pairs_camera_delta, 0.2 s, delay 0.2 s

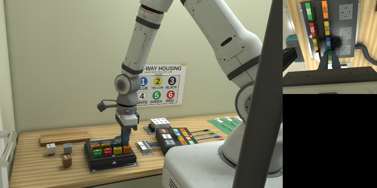R -60 177 881, -6 95 30, -36 -30 89, 9. Base. Camera 488, 7 -95 -30

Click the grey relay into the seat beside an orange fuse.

position x=+0 y=-4 z=-2 grip=+14 | base forward=+0 left=+0 turn_left=+0.0
